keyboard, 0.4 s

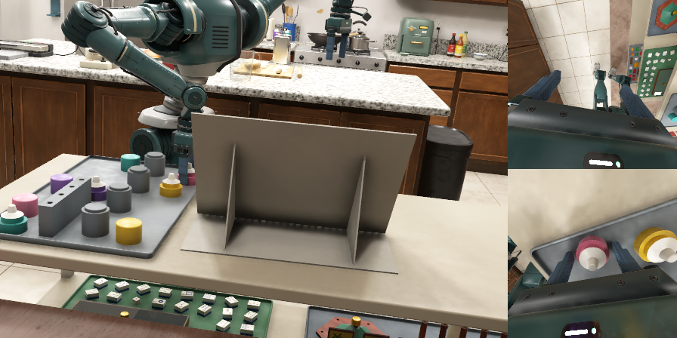R -131 471 1436, -1 100 0, -23 0 -97, 72. L 288 184 1960, 0 100 0, -47 0 -88, 110. Base. Camera 494, 2 29 96, 100 -8 0

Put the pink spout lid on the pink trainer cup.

R> x28
